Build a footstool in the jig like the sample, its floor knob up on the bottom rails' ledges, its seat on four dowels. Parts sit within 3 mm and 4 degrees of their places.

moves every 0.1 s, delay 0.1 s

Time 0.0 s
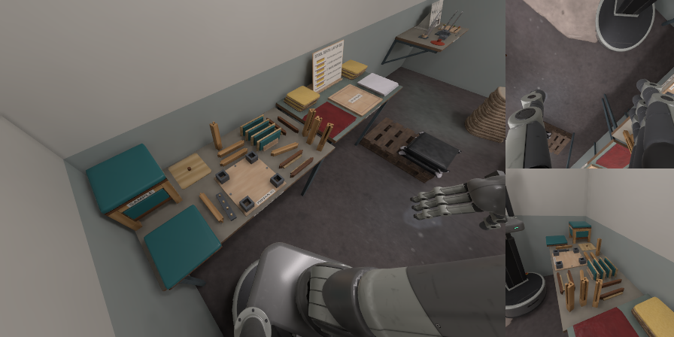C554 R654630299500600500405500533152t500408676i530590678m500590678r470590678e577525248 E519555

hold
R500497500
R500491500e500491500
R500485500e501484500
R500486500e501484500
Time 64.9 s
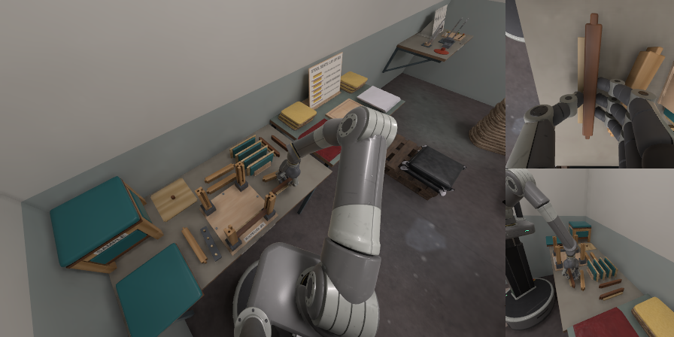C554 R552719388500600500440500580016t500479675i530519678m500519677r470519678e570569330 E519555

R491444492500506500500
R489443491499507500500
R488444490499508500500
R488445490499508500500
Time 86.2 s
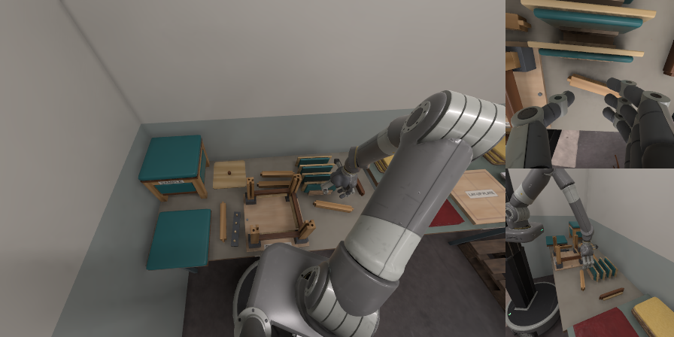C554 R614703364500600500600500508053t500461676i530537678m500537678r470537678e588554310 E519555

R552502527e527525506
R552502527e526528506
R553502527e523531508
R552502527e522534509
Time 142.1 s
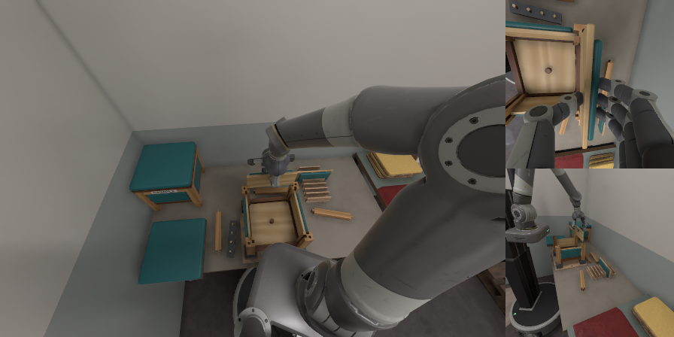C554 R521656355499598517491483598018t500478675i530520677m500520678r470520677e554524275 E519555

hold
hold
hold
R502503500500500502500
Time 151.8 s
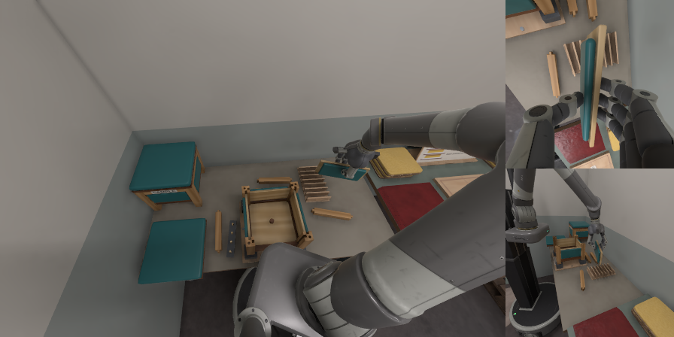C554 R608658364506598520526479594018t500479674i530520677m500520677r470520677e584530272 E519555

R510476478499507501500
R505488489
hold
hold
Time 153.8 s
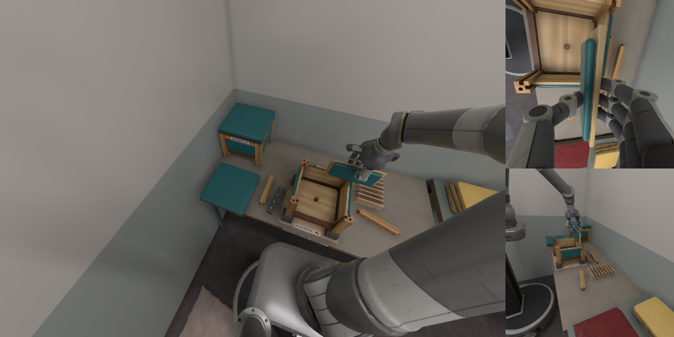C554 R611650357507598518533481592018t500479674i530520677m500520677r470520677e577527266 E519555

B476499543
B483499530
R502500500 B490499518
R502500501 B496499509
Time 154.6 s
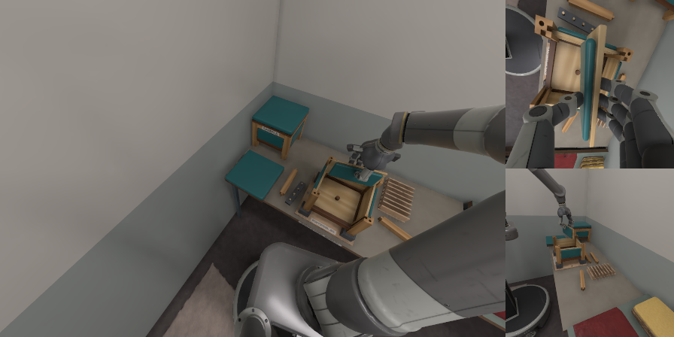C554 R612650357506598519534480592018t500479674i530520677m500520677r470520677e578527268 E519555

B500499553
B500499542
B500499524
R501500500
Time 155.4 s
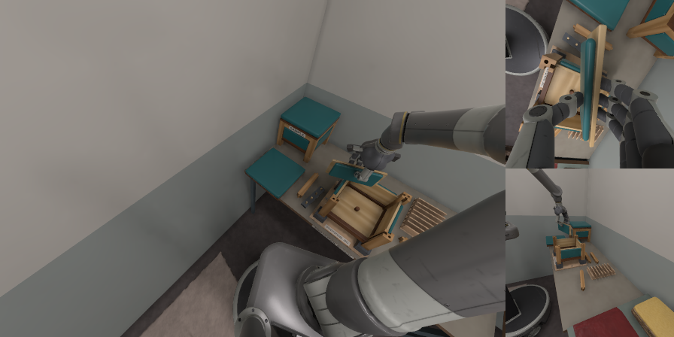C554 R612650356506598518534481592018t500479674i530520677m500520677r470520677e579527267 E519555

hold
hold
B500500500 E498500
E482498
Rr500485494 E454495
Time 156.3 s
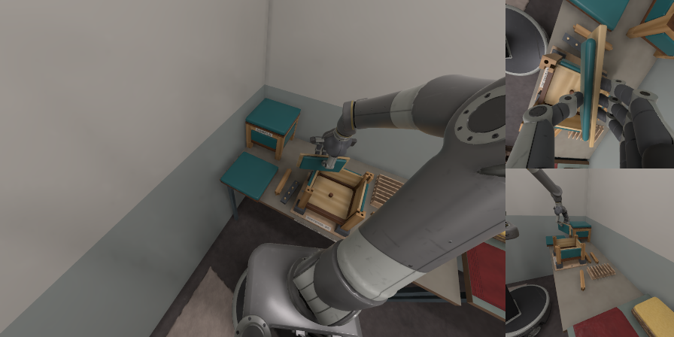C552 R561651387500598519499481598018t500479674i530520677m500520677r470520677e562528291 E498552

E386487
E415491
hold
hold
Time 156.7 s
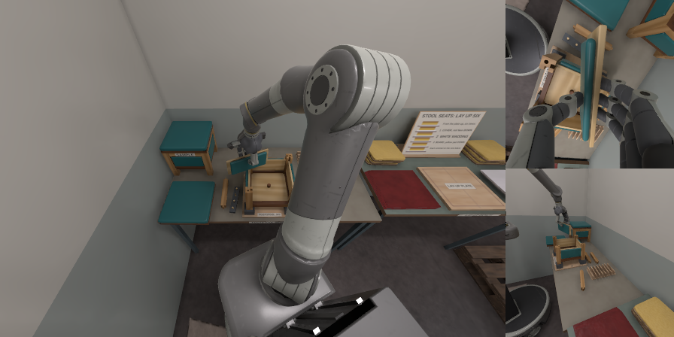C549 R484652397491598517454481587018t500479674i530520677m500520677r470520677e528529312 E471549

hold
hold
hold
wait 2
R508499494500503500500
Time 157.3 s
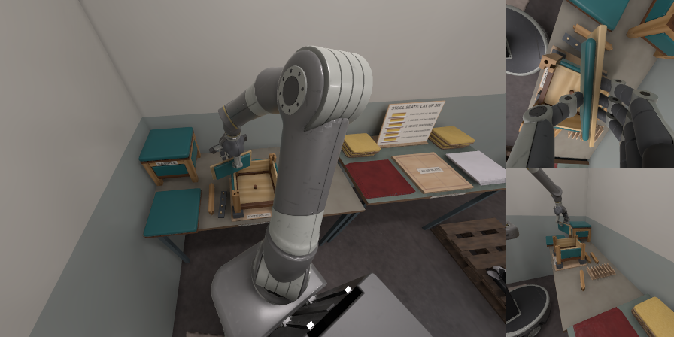C549 R477652396490598517451481585018t500479674i530520677m500520677r470520677e525529313 E468549

R517499487500506500500
R528499479500510500500
R536499473499513500500
R541498470499515499500
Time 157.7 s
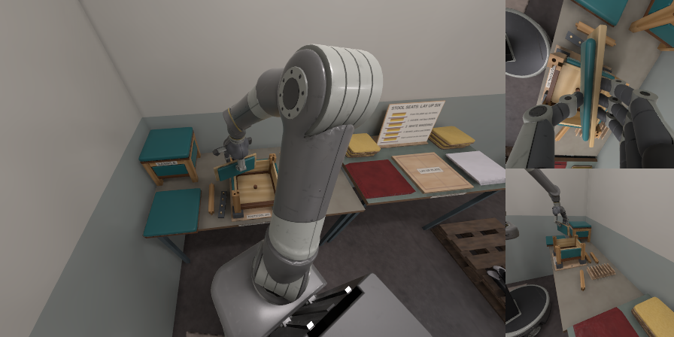C549 R488652388492598518463481591018t500479674i530520677m500520677r470520677e523525301 E468549

R543499469499516499500
R541504470499515500500
R536509474499514500500
R523515484499509499500
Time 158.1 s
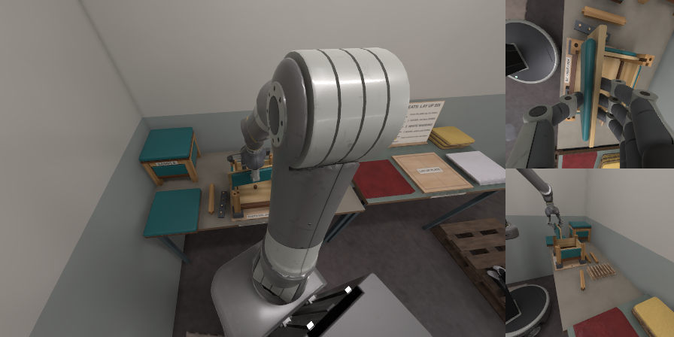C549 R504653376496598518483481597018t500479674i530520677m500520677r470520677e517522287 E469549

R510517492499504499500
R503512498
hold
hold
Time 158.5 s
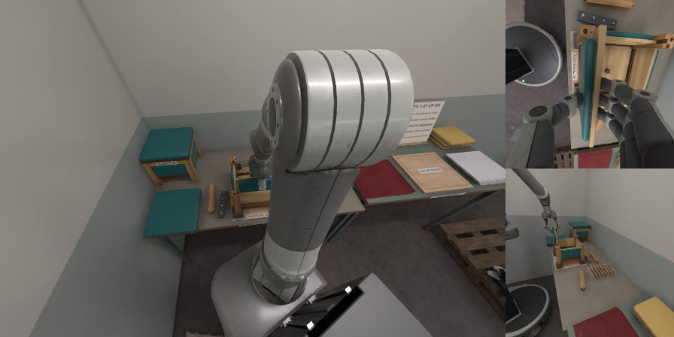C549 R509659373498598518489482598018t500479674i530520677m500520677r470520677e518523289 E468549

hold
R501502499500500501500
R501505499500500503500
R501507499
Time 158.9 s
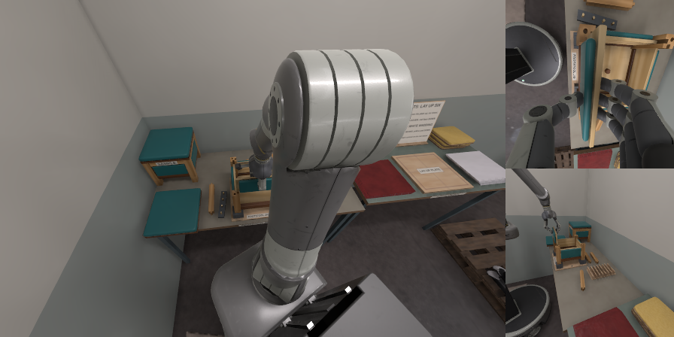C549 R509660373496598518489482598018t500479674i530520677m500520677r470520677e519523290 E468549

R501507500
R502505500
R503503500
R501504499500499499500
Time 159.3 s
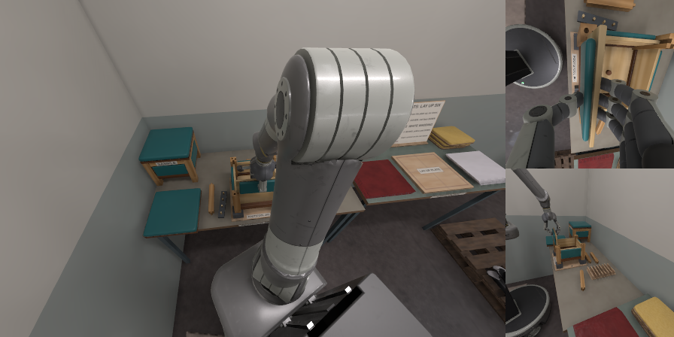C549 R510662373495598518489482598018t500479674i530520677m500520677r470520677e521523292 E468549

R499505499500499497500
R498503500
hold
hold
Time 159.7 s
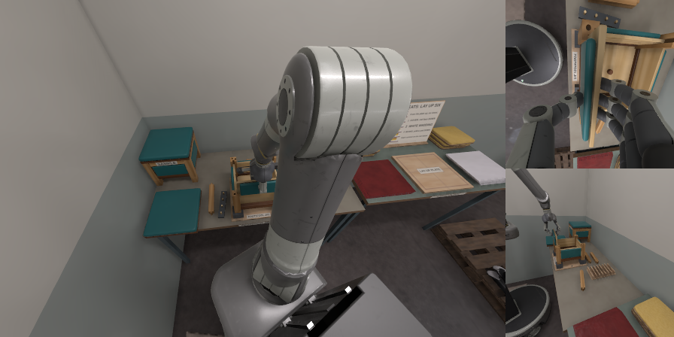C549 R510664372498598518488482598018t500479674i530520677m500520677r470520677e521523293 E469549

R499511500
R498523500500500499500
R498530500
R499532500
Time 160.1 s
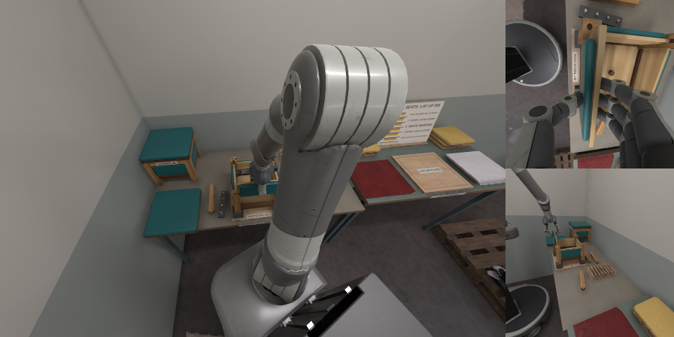C549 R509670373499598517488482598018t500479674i530520677m500520677r470520677e525525302 E468549

R499533499
R500533499
R500531500
R500529499
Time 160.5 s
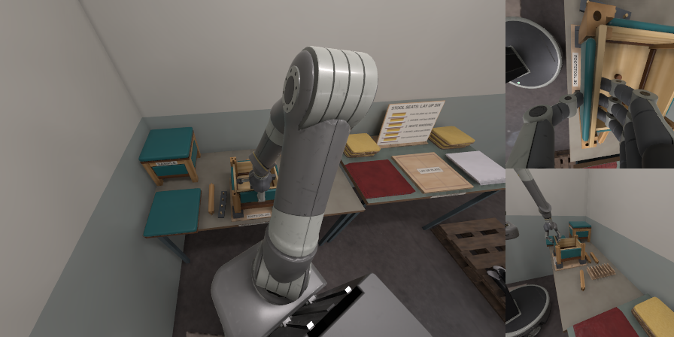C549 R509687373498598517488483598018t500479674i530520677m500520677r470520677e525531318 E468549

R500522499
R500514500
R500506500
hold
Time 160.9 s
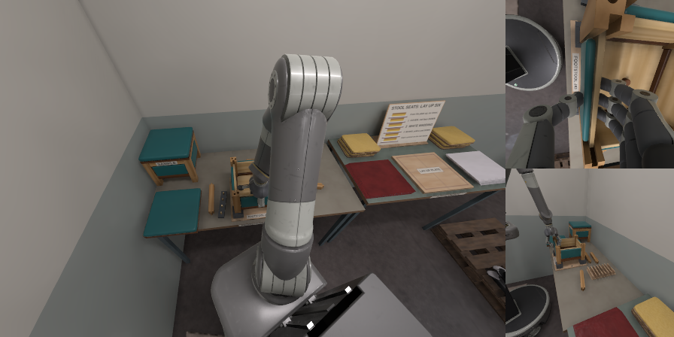C549 R509694373498598517488482598018t500479674i530520677m500520677r470520677e521534325 E468549

hold
R500500500
Rt500519493i500490497m500489497r500488496
Rt500507498i500496499m500496499r500496499
R500499500t500499500i500501500m500501500r500501500
Rt500498500i500502500m500502500r500502500
Rt500497500i500503500m500503500r500503500
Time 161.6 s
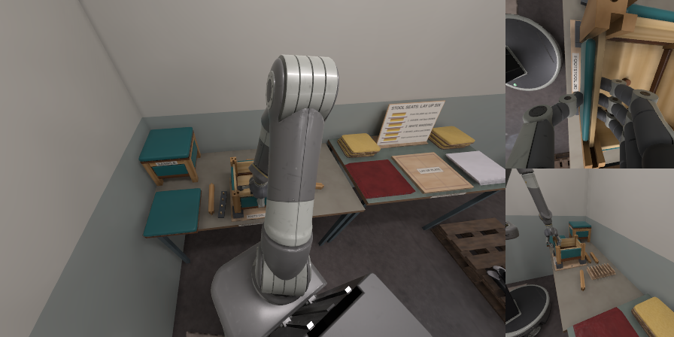C549 R509694372499598518488482598023t500476675i530522678m500522678r470522677e520534324 E468549

Rt500496500i500504500m500504500r500504500
R500498500t500491500i500508500m500508500r500508500
R500491500
R500483500r500505500
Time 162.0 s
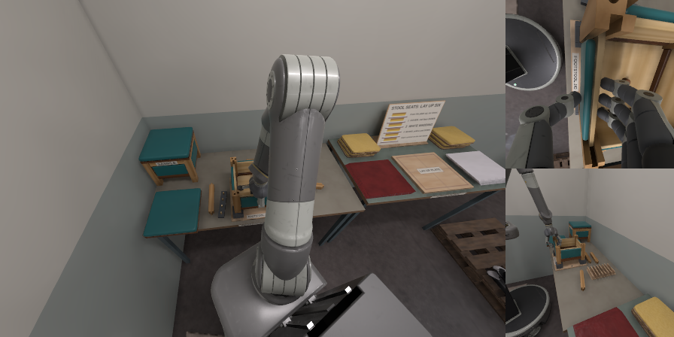C549 R509691372499598518488482598037t500469675i530529678m500529678r470529677e522533323 E468549

R499471501500501500500t500497501r500502501
R494461502499504500500m500501500r500501501
R480458507498513500500
R466461512497521501500
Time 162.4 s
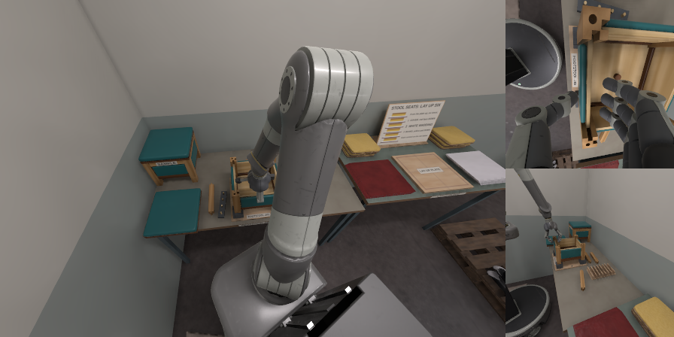C549 R505677374501599517497483598040t500467676i530531678m500530678r470531678e523527309 E468549

R456477516497525501500
R454493516497528501500
R451505517496530501500
R446513519496533502500
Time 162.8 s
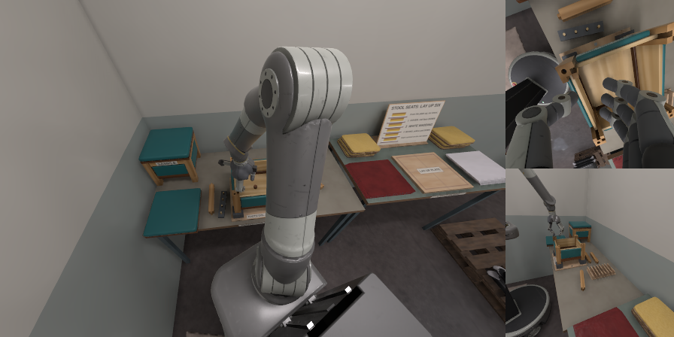C549 R482672382506599510544489589041t500467676i530531678m500531678r470531678e515530315 E468549

R444520520497534503500
R445524520498534503500
R448527518498533503500e469530537
R450532517499532503500e469532534
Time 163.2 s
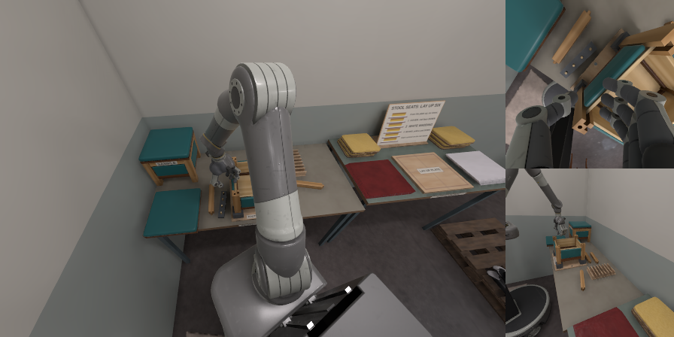C549 R461682389506600503579494561041t500467676i530531678m500531678r470531678e501542334 E468549

R453537517499529504500e467534530
R457542515500526504500e467536527
R464548513501522503500
R473553510501517503500
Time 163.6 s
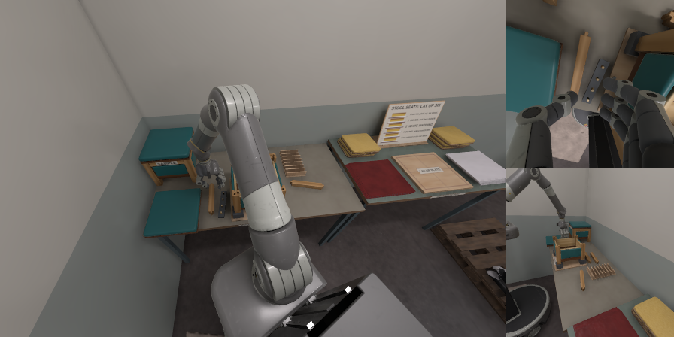C549 R443700396503600499597498525041t500467676i530531678m500531678r470531678e486559347 E468549

R483550507501512503500
R492539504501506502500
R497525501
R500511500
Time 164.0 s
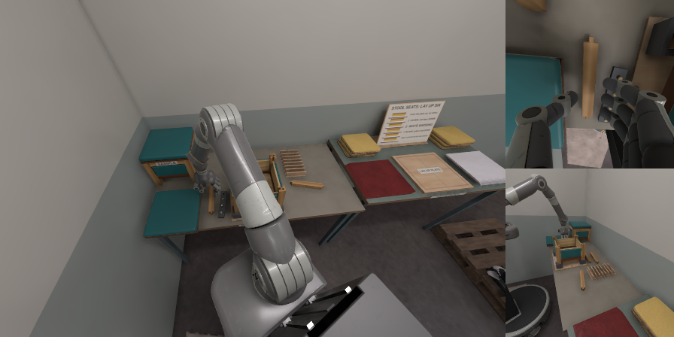C549 R437718397501600499599499513041t500467676i530531678m500531678r470531678e479572353 E468549

R501502500501500501500
hold
hold
R501507500
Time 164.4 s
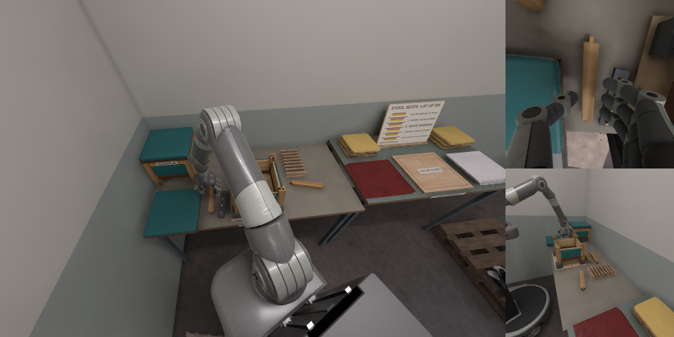C549 R437719397500600500599500513041t500467676i530531678m500531678r470531678e479572353 E468549

R502515499
R502520499
R500520500
R500519500e498514507
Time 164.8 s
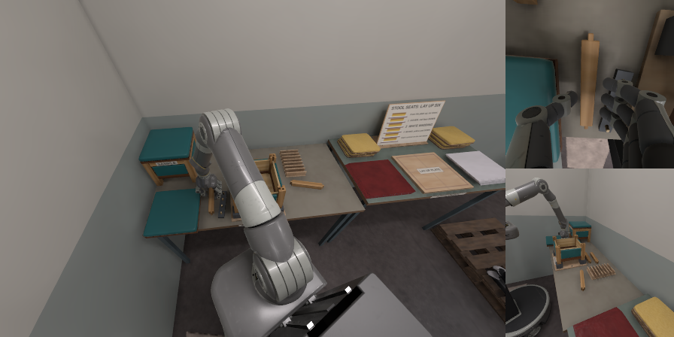C549 R438726397500600500599500513041t500467676i530531678m500531678r470531678e477577355 E468549

R500516500e499512506
R501513500
R501510500
R501505500
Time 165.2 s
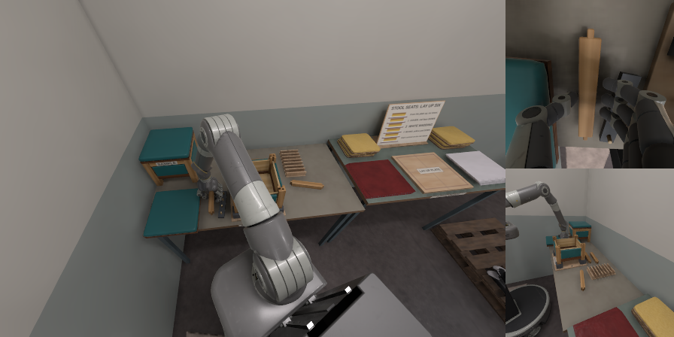C549 R438733397500600500599500513041t500467676i530531678m500531678r470531678e477582357 E468549

hold
R500500500
hold
Rt500505500i500497500m500496500r500496500
Ri500490500m500490500r500495500
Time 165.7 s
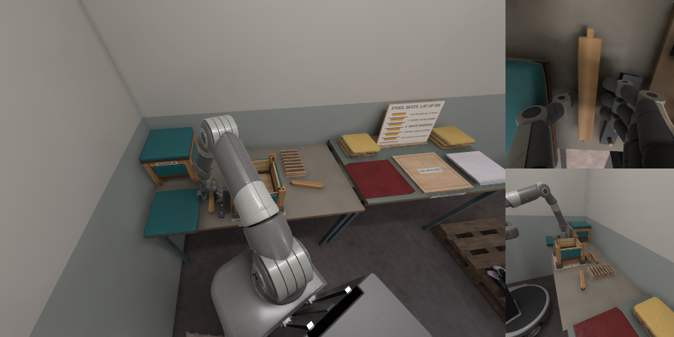C549 R438733397500600500599500513038t500468676i530529678m500529678r470529678e476582357 E468549

Rt500502500m500496500r500495500
Rt500499500i500496500m500495500r500495500
Rm500497500r500495500
Rt500506498i500498499m500498499r500498499
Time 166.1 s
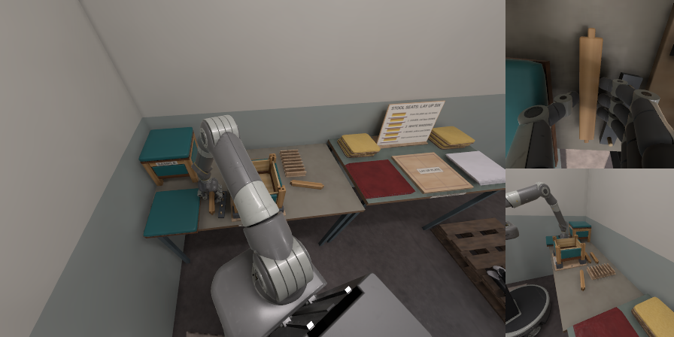C549 R438733397500600500599500513031t500469676i530523678m500523678r470524678e476582357 E468549

Rt500519494i500491497m500493497r500493497
Rt500529489i500486496m500487496r500488496
Rt500529488i500484495m500485495r500486495
R499499500m500484495r500485495
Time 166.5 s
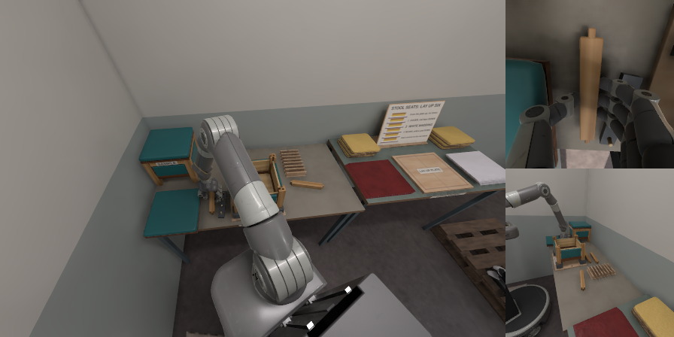C549 R438733397500600500599500513026t500473675i530522678m500523678r470523677e476582357 E468549

R498500500
Rt500526489
Rm500485495r500486495
hold
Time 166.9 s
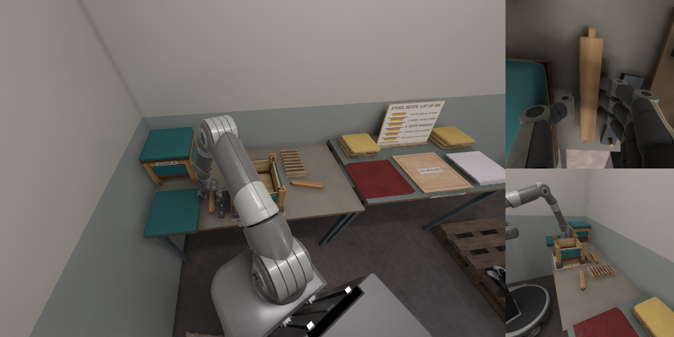C549 R438733397500600500599500513026t500473675i530522678m500522677r470523677e476582357 E468549

Rt500525490
R500498500
R500488500
R501476500
R504461500i500485495
R507449500
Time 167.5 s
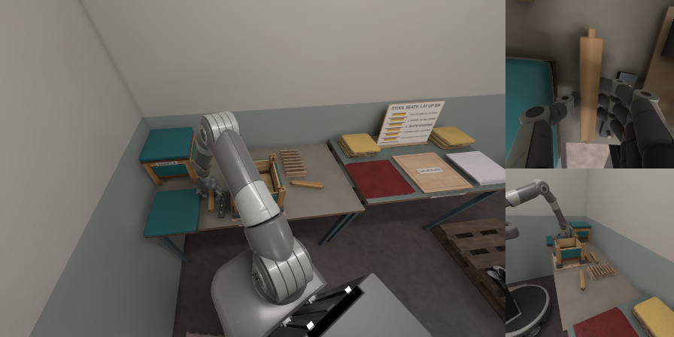C549 R438723397500600500599500513026t500473675i530522678m500522677r470523677e479575354 E468549

R512443502t500524490e522460484
R517443502e526462483
R522445502e527464482
R526447502e527466481
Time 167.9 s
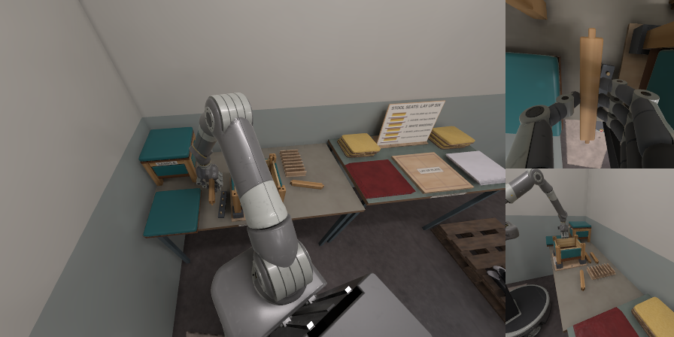C549 R445699398499600501599500513026t500473675i530522678m500522677r470523677e489557346 E468549

R531450503499501499500e528468480
R535452504
R537453504
R539456504
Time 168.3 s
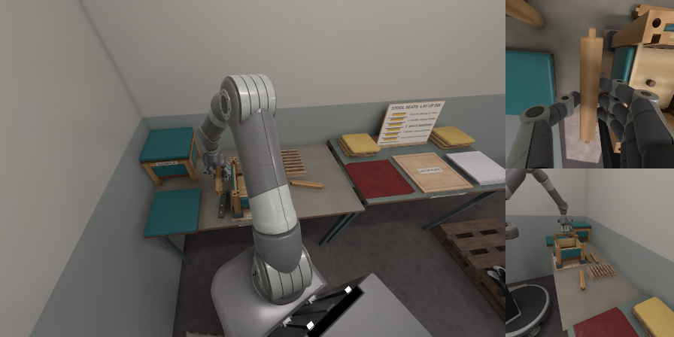C549 R460677399500600501599500512026t500473675i530522678m500522677r470523677e501544336 E468549

R542464504
R541477504499501500500
R528498504
R512515502
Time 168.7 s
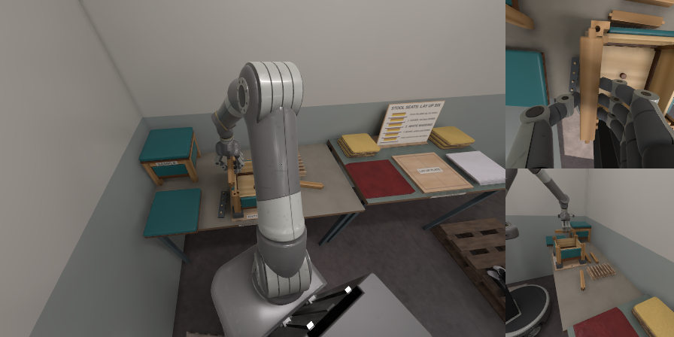C549 R475668401499600500599501512026t500473675i530522678m500522677r470523677e508538330 E468549

R502514501500500499500
R500505500
hold
hold
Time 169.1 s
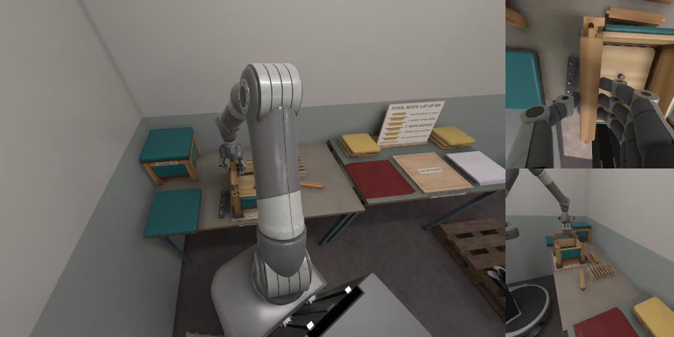C549 R476672401500600500599500512026t500473675i530522678m500522677r470523677e508539332 E468549

R500502501502501498500
R500505501504501497500
R500506500503501498500
R501506499
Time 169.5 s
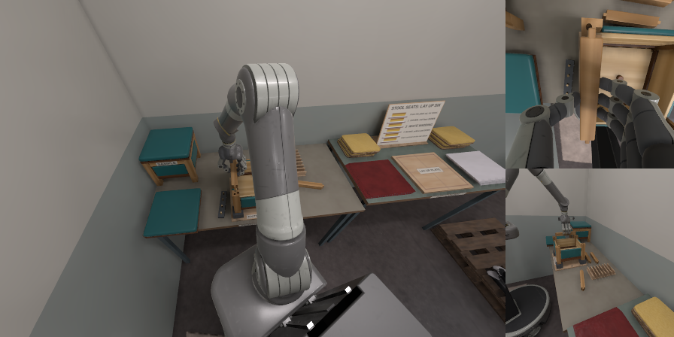C549 R476674401503600504599497510026t500473675i530522678m500522677r470523677e507539332 E469549

R501505498
R500503497
R500504498499500500500
R500507500498500500500
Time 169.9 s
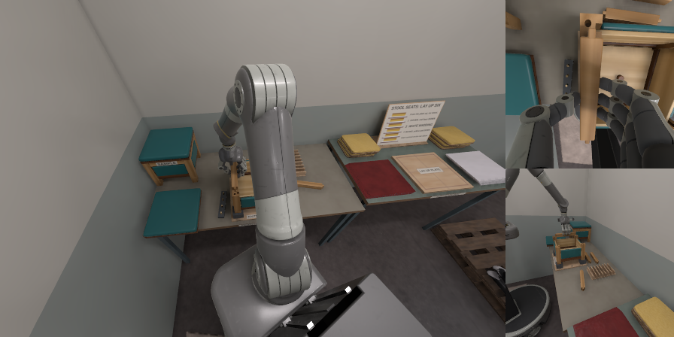C549 R477676400503600503599497510026t500473675i530522678m500522677r470523677e506540333 E468549

R500513502498500500500
R500516502498500500500e501510513
R500514501
R500511500
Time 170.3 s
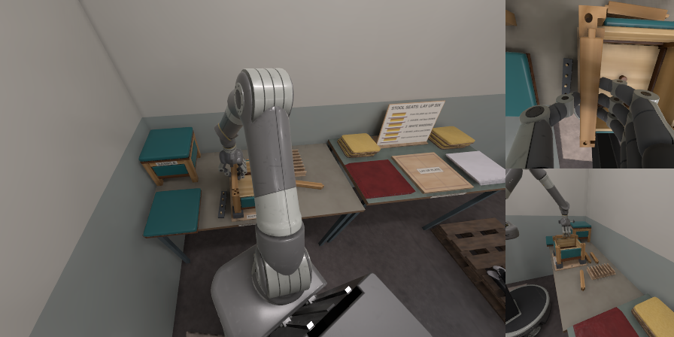C549 R477682401503600500599497510026t500473675i530522678m500522677r470523677e506544337 E469549

Rt500524491i500484494r500487496
hold
R500500500
hold
Rt500518494i500488496m500489497r500490497
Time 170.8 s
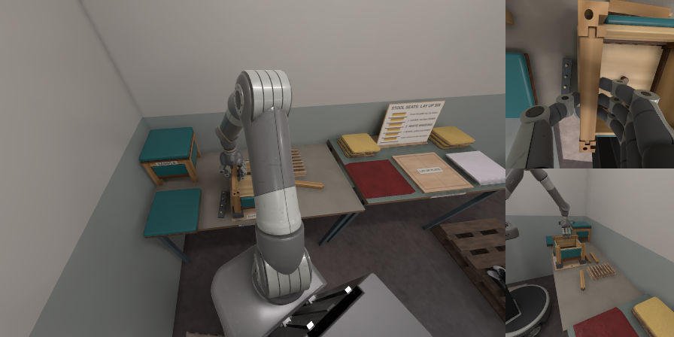C549 R476683401503600501599497510029t500471675i530523678m500524678r470524678e506544338 E468549

Rt500506498i500496499m500496499r500497499
Rt500499500i500501500m500501500r500501500
Rt500498500i500502500m500502500r500502500
R500499500t500497500i500503500m500503500r500503500
Rt500496500i500504500m500504500r500504500
R500498500
R500492500t500498500i500505500m500504500r500504500
R501484501500499500500m500503500
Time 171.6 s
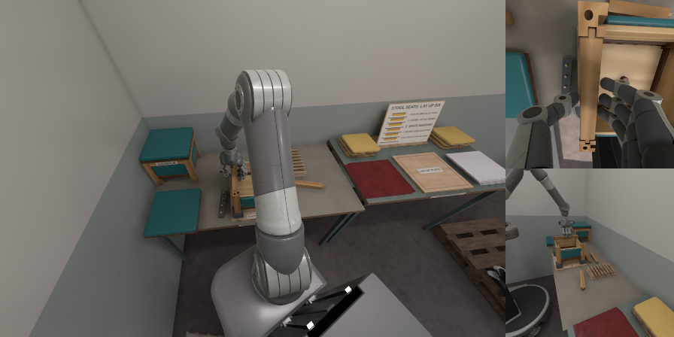C549 R476682401503600500599497510036t500468675i530527678m500528678r470528678e506543337 E468549

R505476508500494500500i500503500m500503500
R510473518500486500500r500501500
R519486535500474500500t500499500
R526502549499465500500r500501500
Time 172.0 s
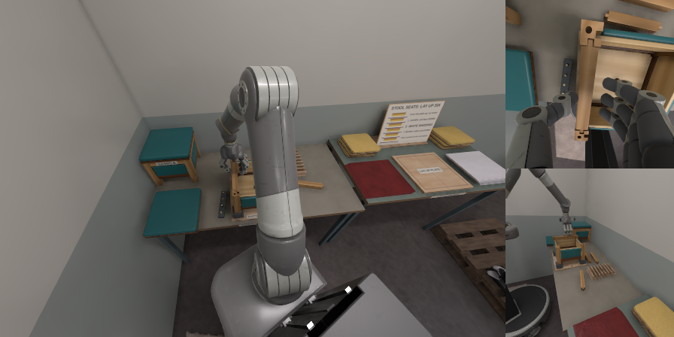C549 R480672407503600502597497526040t500468675i530530678m500531678r470530678e510543337 E468549

R530510554499462501500e526529536
R529511554499461501500e528532535
R529512552500461501500
R528515551500462500500
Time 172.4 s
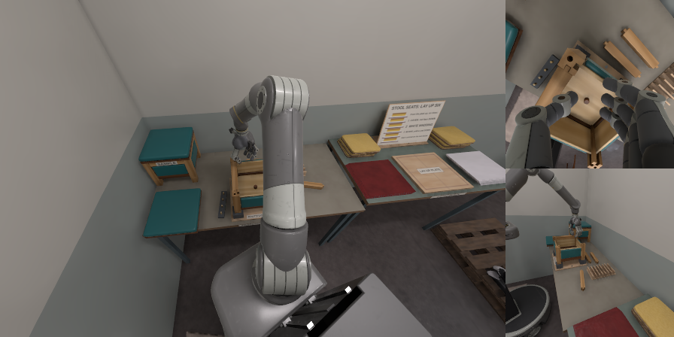C549 R494677433501600501560499580041t500467675i530531678m500531678r470531678e521557353 E468549

R527522550500463500500e521547532
R525529548500465501500
R523540542501470500500
R517549534501475500500
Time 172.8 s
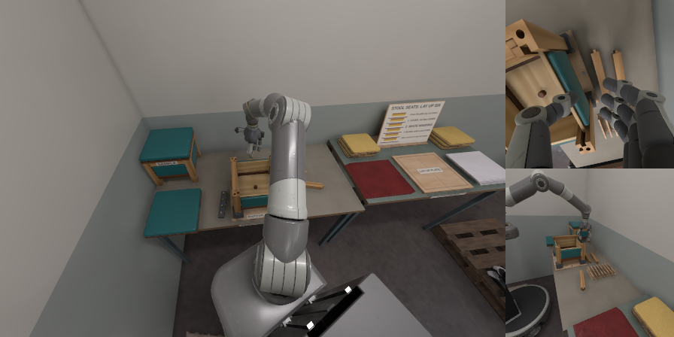C549 R504687451500600499518501598041t500467675i530531678m500531678r470531678e528580366 E468549

R510555522501483500500
R506558512501491500500
R502550505
R499537502502499499500
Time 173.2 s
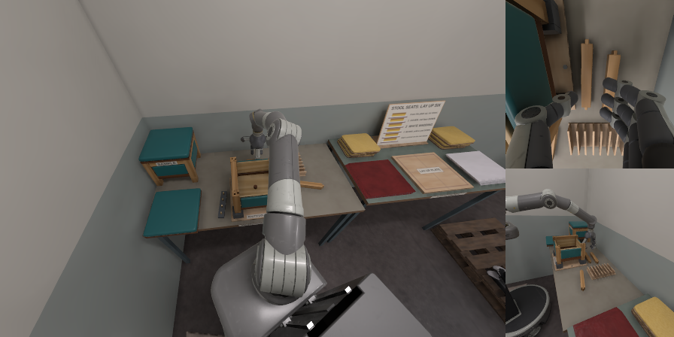C549 R509711460499600498496501600041t500467675i530531678m500531678r470531678e527602373 E468549

R498520500
R499507499501500500500
hold
hold
